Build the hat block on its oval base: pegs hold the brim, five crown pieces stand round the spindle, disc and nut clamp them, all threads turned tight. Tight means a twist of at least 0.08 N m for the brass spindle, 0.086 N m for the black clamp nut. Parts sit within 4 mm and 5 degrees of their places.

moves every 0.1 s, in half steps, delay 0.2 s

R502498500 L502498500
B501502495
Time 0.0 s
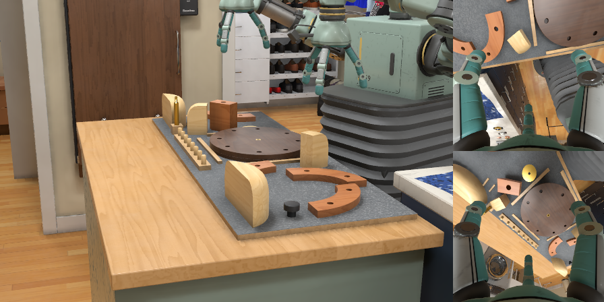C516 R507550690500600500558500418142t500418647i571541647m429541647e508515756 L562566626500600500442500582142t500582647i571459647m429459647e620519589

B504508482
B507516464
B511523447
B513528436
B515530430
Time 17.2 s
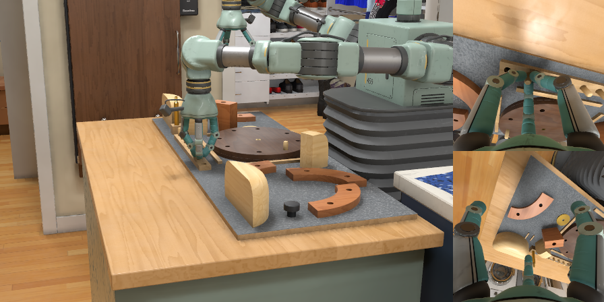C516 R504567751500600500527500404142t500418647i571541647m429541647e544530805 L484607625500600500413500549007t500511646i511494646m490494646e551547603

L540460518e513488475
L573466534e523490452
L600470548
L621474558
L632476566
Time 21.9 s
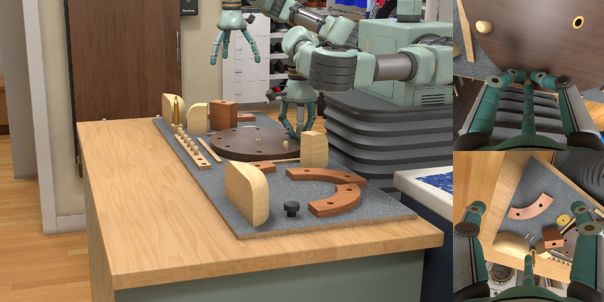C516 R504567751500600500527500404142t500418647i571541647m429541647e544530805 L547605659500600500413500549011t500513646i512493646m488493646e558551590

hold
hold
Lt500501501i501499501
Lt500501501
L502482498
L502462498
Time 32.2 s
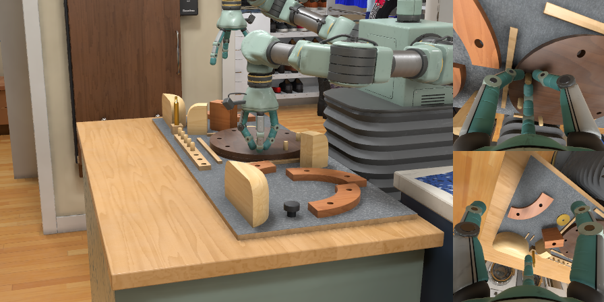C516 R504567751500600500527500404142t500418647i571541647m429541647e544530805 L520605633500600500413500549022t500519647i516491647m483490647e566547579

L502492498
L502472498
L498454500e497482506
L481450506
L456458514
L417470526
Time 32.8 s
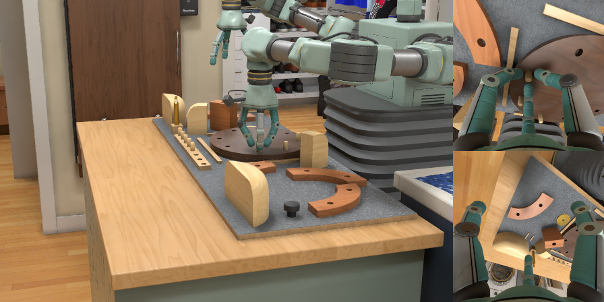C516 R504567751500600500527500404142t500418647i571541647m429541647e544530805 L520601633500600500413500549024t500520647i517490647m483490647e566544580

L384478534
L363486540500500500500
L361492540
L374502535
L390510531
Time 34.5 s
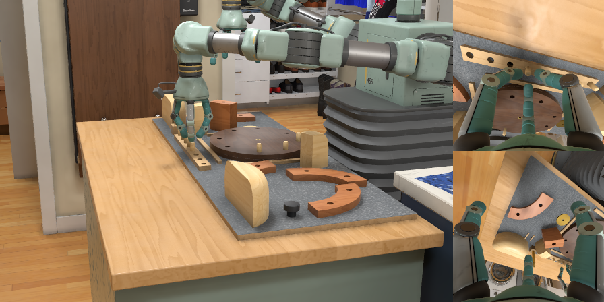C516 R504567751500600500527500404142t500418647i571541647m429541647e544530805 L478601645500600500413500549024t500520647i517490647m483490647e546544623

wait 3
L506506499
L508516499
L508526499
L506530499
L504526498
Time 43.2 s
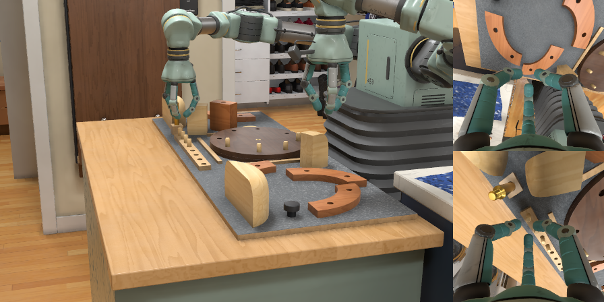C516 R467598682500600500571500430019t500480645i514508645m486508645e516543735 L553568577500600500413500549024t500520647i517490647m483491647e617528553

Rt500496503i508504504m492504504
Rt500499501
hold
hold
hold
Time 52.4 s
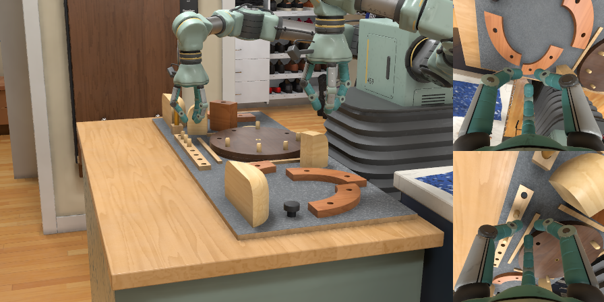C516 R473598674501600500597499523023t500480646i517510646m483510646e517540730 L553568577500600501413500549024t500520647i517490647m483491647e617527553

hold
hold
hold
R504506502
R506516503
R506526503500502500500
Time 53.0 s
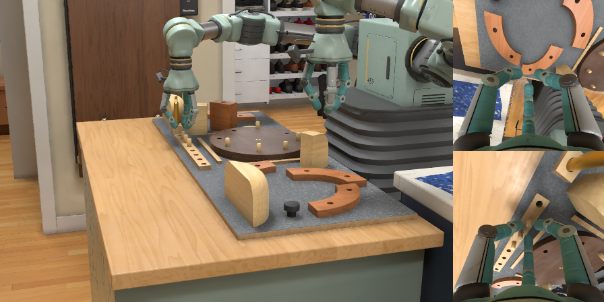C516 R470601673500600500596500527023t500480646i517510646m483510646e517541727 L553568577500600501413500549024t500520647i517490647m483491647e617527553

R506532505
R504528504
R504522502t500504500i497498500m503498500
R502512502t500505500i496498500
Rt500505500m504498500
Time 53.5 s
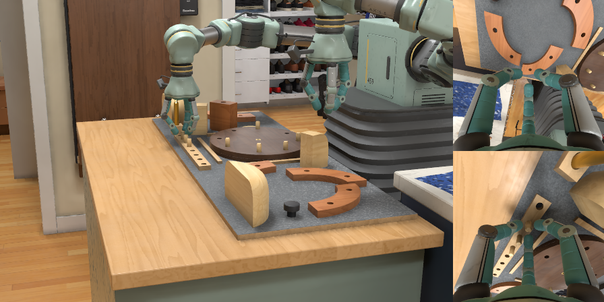C516 R470606673500600500597500526023t500480646i517510646m483510646e516544728 L553568577500600501413500549024t500520647i517490647m483491647e617527553

Rt500505500i496498500m504498500
R504498502t500505500i496498500m504498500
Rt500505500i496498500m504498500
Rt500501500i498499500m502499500
Rt500503498i496498497m504498497
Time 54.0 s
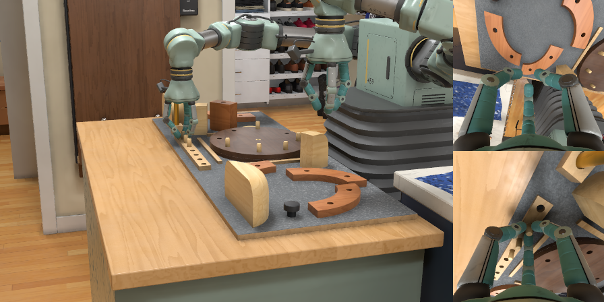C516 R470608673500600500596500526011t500488647i512507647m488507646e516545728 L553568577500600501413500549024t500520647i517490647m483491647e617527553

Rt500506496i492495495m508495495
Rt500509495i489494493m511494493
R502494502t500508496i490494494m510494494
R504480502
R506464503m509494495
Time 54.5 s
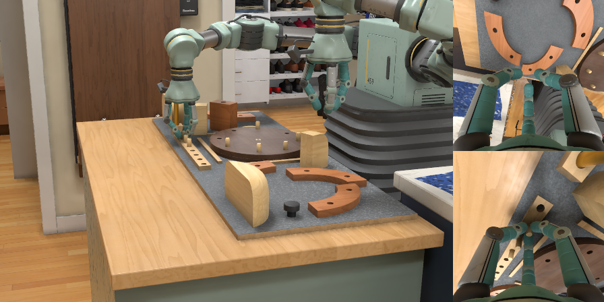C516 R470608673500600500596500526008t500490646i511506646m489506646e516545728 L553568577500600501413500549024t500520647i517490647m483491647e617527553

R522456504
R544460506
R580464508
R611470511
R636472512
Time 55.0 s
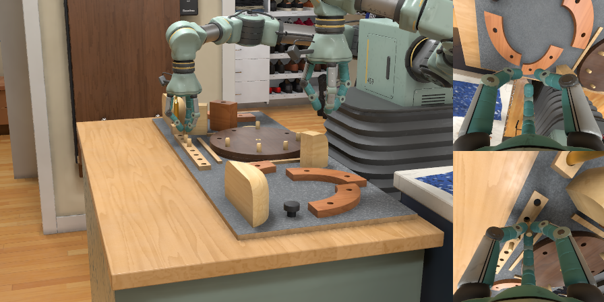C516 R474602673500600500596500526007t500490646i511506646m489506646e516540732 L553568577500600501413500549024t500520647i517490647m483491647e617527553

R645476513
R650480511e501496548
R650484511e500504536
R652488511500498498500
R652492511
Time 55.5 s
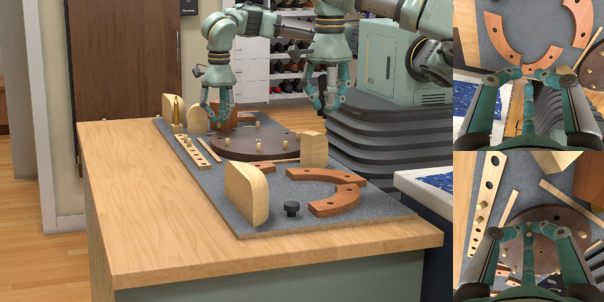C516 R498597675499600500596501526007t500490646i510506646m489506646e516537744 L553568577500600501413500549024t500520647i517490647m483491647e617527553

R647496513
R641500512
R624506511
R602514508
R568522505
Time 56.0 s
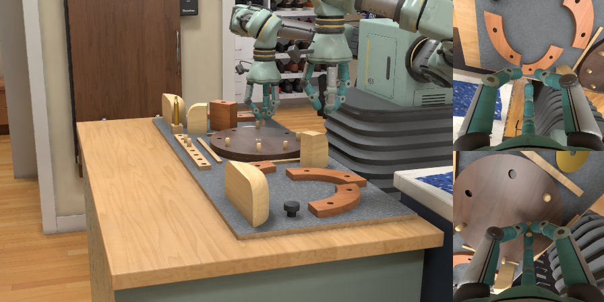C516 R528596677499600500596501527007t500490646i510506646m489506646e516538747 L553568577500600501413500549024t500520647i517490647m483491647e617527553

R540526504
R518520502
R508510503
hold
hold
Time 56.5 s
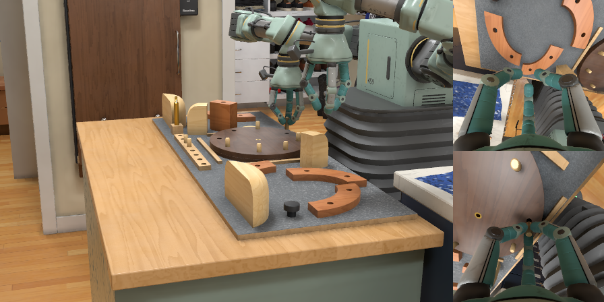C516 R542600678500600500596500527007t500490646i510506646m489506646e515542743 L553568577500600501413500549024t500520647i517490647m483491647e616527553

hold
R500500502
R498502502
R498506504
R500510504
R502512504
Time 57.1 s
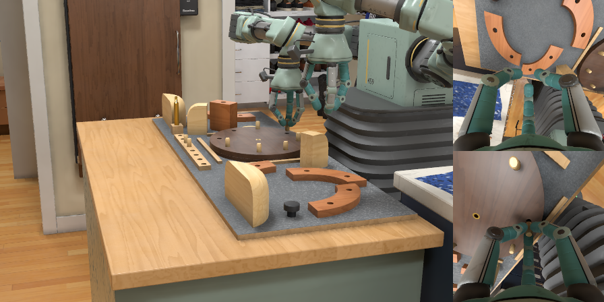C516 R542601678500600500596500527007t500490646i510506646m489506646e515543743 L553568577500600501413500549024t500520647i517490647m483491647e616527553

R502514502
R502514502
R502514502
R502512502
hold
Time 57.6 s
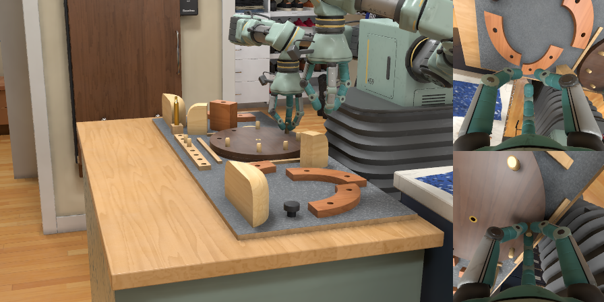C516 R542604679500600500596500527007t500490646i510506646m489506646e515544743 L553568577500600501413500549024t500520647i517490647m483491647e616527553

hold
hold
Rt500507497i492495496m509496496
Rt500503498i496498498m504498498
Rt500499500i501500500m499500500
Rt500498500i501501500m498501500
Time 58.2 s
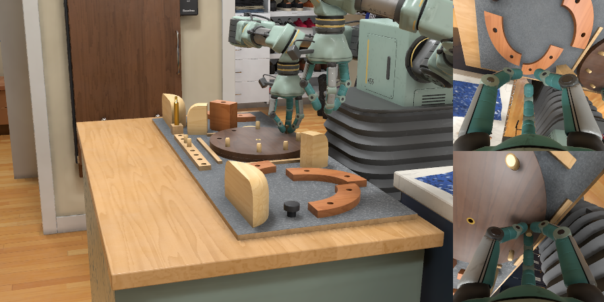C516 R542606678500600500596500527007t500490646i511506646m489506646e515546743 L553568577500600501413500549024t500520647i517490647m483491647e616527553

Rt500497500i502501500m497501500
Rt500496500i503502500m497502500
Rt500494500i505503500m496502500
Rt500495500i504502500
hold
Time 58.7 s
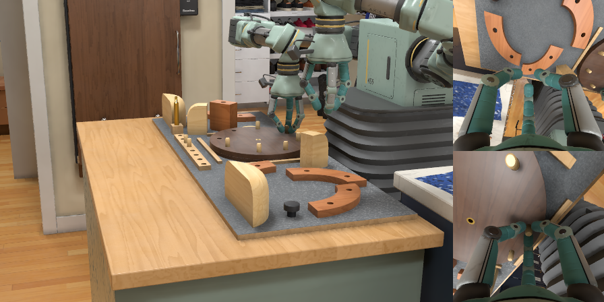C516 R542606679500600500596500527014t500486646i513507646m486508646e515546743 L553568577500600501413500549024t500520647i517490647m483491647e616527553

Rt500498500
Rm499501501
R502482502
R500460502
R486448499500496500500
R466452495500490500500
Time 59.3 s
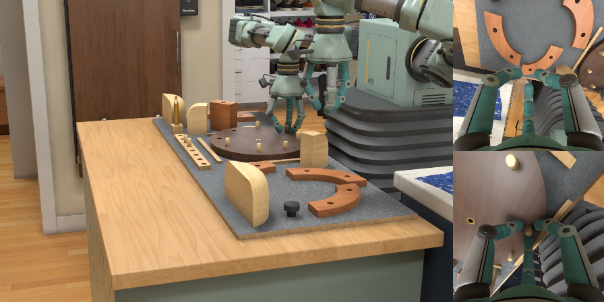C516 R542605679500600500596500527024t500480646i517509646m483510647e515544743 L553568577500600501413500549024t500520647i517490647m483491647e616527553

R431466489500478500500
R395474481500466500500
R366482474498456500500
R350486471498450502500
R344492470498448502500
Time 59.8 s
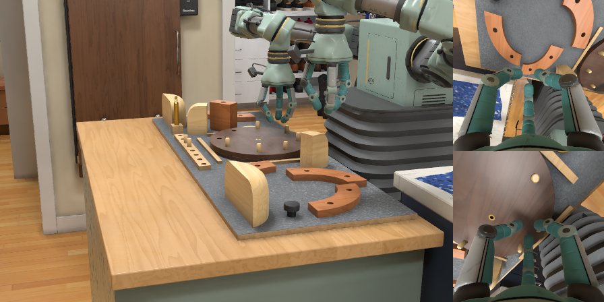C516 R530597676500600500592500539024t500480646i517509646m483510647e516537745 L553568577500600501413500549024t500520647i517490647m483491647e616527553

R340494470500446502500
R340500470500446502500
R340504470500446502500
R352510473500450504500
R368514477500456504500
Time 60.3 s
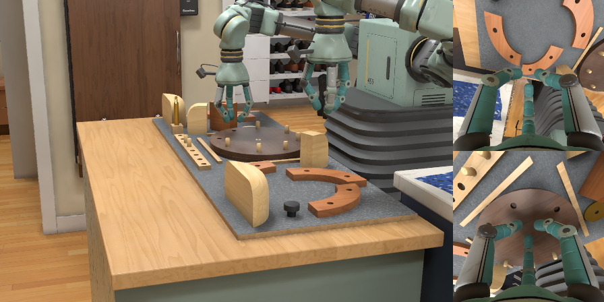C516 R501596670501600500574499567024t500480646i517509646m483510647e517534738 L553568577500600501413500549024t500520647i517490647m483491647e617527553

R399518482500466504500
R429522487500476502500
R460520494500484502500
hold
hold
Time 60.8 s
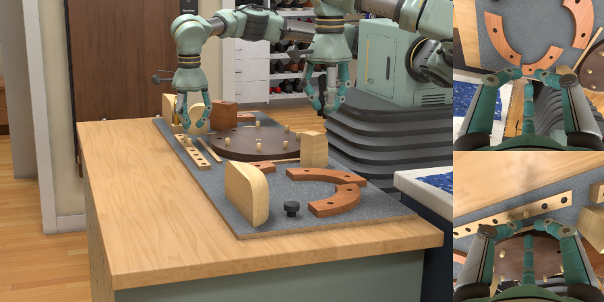C516 R475599664501600500552500585024t500480646i517509646m483510647e519538720 L553568577500600501413500549024t500520647i517490647m483491647e617527553

hold
hold
R506508501
R506516501498500502500
R506528501
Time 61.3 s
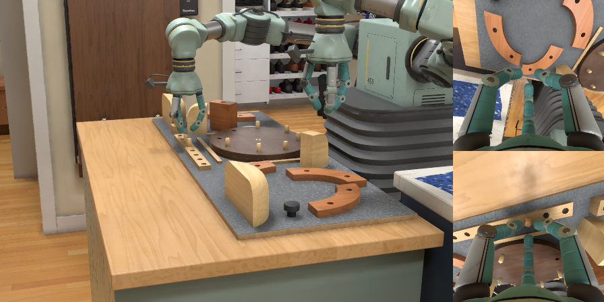C516 R472601664500600500549500587024t500480646i517509646m483510647e519540717 L553568577500600501413500549024t500520647i517490647m483491647e617527553

R504532502
R504530504
R504524504
hold
R504504502
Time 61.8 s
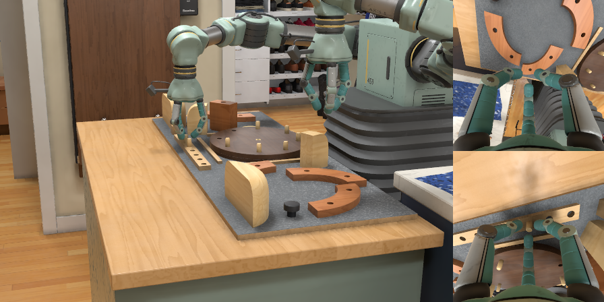C516 R473607663499600499549501587024t500480646i517509646m483510647e518543719 L553568577500600501413500549024t500520647i517490647m483491647e617527553

hold
Rt500503501i497499501m504498500
Rt500504501i496498501m505497500
Rt500505500i496498500m505497499
Rt500506500i495497500m505497500
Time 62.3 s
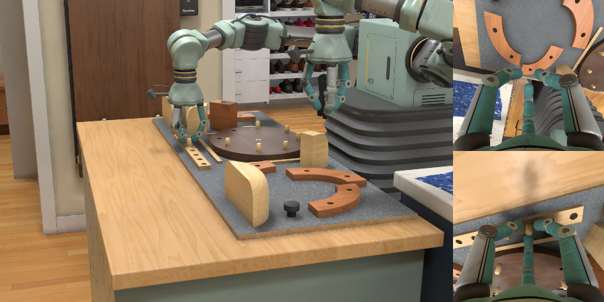C516 R473608663499600499549501587019t500482647i515509647m485509647e518544719 L553568577500600501413500549024t500520647i517490647m483491647e617527553

Rt500506500i495497500m505497500
Rt500505500i495497500m504497500
Rt500502499i497498499m502498499
Rt500505497i493496496m507496496
Rt500508495i489494493m511494493
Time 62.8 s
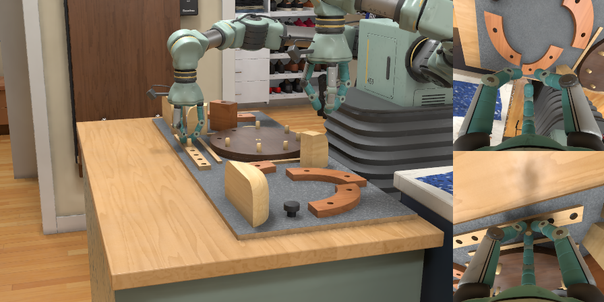C516 R473608663499600499549501587009t500488648i511507648m489506648e518544719 L553568577500600501413500549024t500520647i517490647m483491647e617527553

Rt500509495i488493492m512494492
R504494504m511494493
R504480504
R506464505
R515456512500498500500
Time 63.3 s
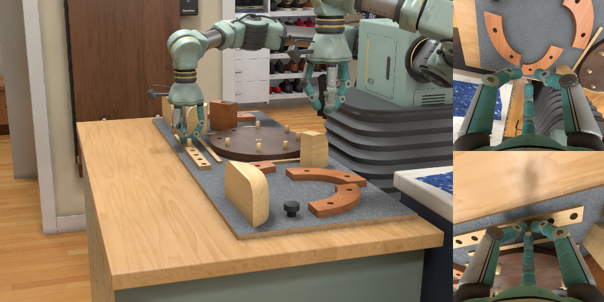C516 R473608663499600499549501587007t500489646i510506647m490506646e518544719 L553568577500600501413500549024t500520647i517490647m483491647e617527553

R528456521500494500500
R554460540500488500500
R575462556500484500500
R596468568500478498500
R605474575500476498500e498478614
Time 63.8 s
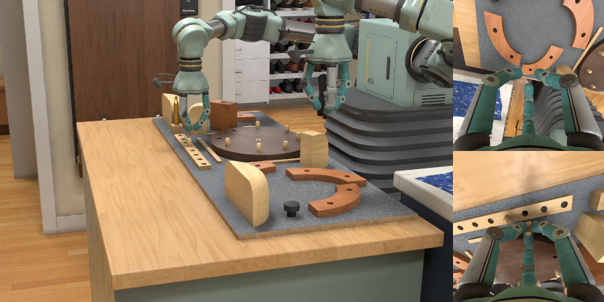C516 R479599668499600499544501590007t500489646i510506647m490506646e517537729 L553568577500600501413500549024t500520647i517490647m483491647e617527553

R607482573500476498500e501488605
R603492571500478498500
R586502559500480498500
R569512549500484498500
R545522531
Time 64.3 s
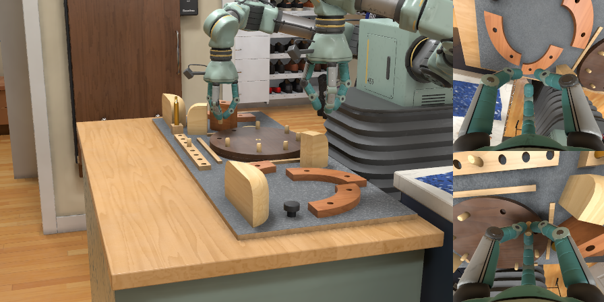C516 R498596681499600499531501595007t500489646i510506647m490506646e517533748 L553568577500600501413500549024t500520647i517490647m483491647e617527553

R524526519
R511520507500498498500
R504512504
hold
hold
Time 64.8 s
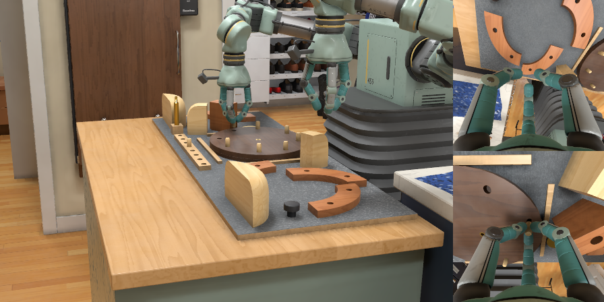C516 R505601686500600499525501597007t500489646i510506647m490506646e517535756 L553568577500600501413500549024t500520647i517490647m483491647e617528553

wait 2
R502500502
R502502504
R502506504
R502510504
R502512502
